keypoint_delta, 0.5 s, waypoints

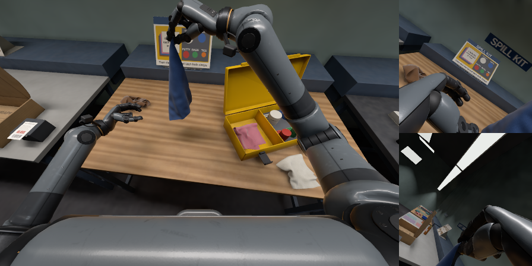R -76 158 447, -72 64 27, -60 -77 24, 0, tips 16 40 124, 24 53 125, 6 50 126, -14 43 56. L -271 432 409, 90 31 32, 34 -2 -94, 44, tips 17 -16 124, 26 -77 125, 6 -77 125, -13 -40 67. Base. Head 0 55. Camera 660, 0 82 57, 100 0 0

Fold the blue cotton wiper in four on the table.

R506502509487498455486497449t503522492i499489496m500490494r500500500 L497503513503490480514490483t500500500i500500500m500500499r500499500 B500500500
